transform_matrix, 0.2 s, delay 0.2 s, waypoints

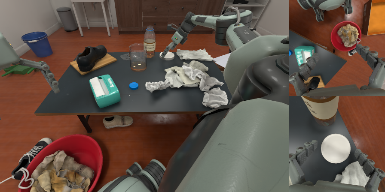R 581 -749 29, 47 7 -88, 15 -99 0, 116. L 481 -11 186, 0 0 -100, 0 100 0, 116. Camera 125 -58 426, 49 -51 -71, -72 -70 0
right matrix: 0.869 0.146 0.472 0.581 0.130 -0.989 0.066 -0.749 0.477 0.004 -0.879 0.029; gripper: 0.116
left matrix: -1.000 -0.001 0.001 0.481 -0.001 1.000 0.000 -0.011 -0.001 0.000 -1.000 0.186; gripper: 0.116

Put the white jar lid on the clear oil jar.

right matrix: 0.870 0.145 0.471 0.582 0.130 -0.989 0.065 -0.750 0.476 0.005 -0.880 0.015
left matrix: -1.000 -0.001 0.000 0.481 -0.001 1.000 0.000 -0.011 0.000 0.000 -1.000 0.186
